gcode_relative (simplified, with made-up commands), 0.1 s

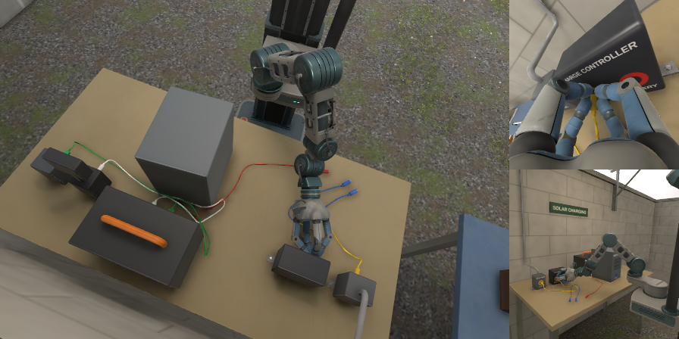R 741 259 64, 88 31 -36, -33 -15 -93, 17, tips 0 -17 155, 15 0 155, 0 19 157, -18 0 157. Base. Camera 937 54 922, -43 -4 -90, -27 96 9

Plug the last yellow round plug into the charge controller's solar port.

G91 G1 X-2.9 Y-0.1 Z0.1 A0.0 B0.0 C0.0 S32.9
M100 (thumb) 0.0 -1.0 0.4
M100 (ring) -1.9 0.0 0.5
